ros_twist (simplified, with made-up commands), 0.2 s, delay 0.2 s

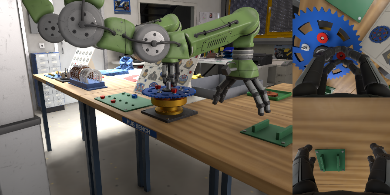R 459 -402 961, 0 0 -100, 16 99 0, 126, tips 19 -81 143, 18 80 143, -18 81 143, -18 -81 143. L 568 -41 978, -1 0 -100, 95 30 0, 0, tips 19 5 146, 18 -5 146, -18 -4 146, -18 6 146. Base. Camera -272 -695 1183, 70 67 -25, 69 -72 -3

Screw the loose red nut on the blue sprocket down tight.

right_twist: {linear: {x: 0.000, y: 0.000, z: 0.000}, angular: {x: 0.00, y: 0.00, z: 0.00}}
right_gripper: {position: 0.126}
right_thumb: {thumb_x: 0.000, thumb_y: 0.000, thumb_z: 0.000}
right_index: {index_x: 0.000, index_y: 0.000, index_z: 0.000}
right_middle: {middle_x: 0.000, middle_y: 0.000, middle_z: 0.000}
right_ring: {ring_x: 0.000, ring_y: 0.000, ring_z: 0.000}
left_twist: {linear: {x: -0.001, y: -0.001, z: -0.001}, angular: {x: -0.01, y: -0.01, z: -2.24}}
left_gripper: {position: 0.000}
left_thumb: {thumb_x: 0.000, thumb_y: 0.000, thumb_z: 0.000}
left_index: {index_x: 0.000, index_y: 0.000, index_z: 0.000}
left_middle: {middle_x: 0.000, middle_y: 0.000, middle_z: 0.000}
left_ring: {ring_x: 0.000, ring_y: 0.000, ring_z: 0.000}
cmd_vel: {linear: {x: 0.000, y: 0.000}, angular: {z: 0.00}}
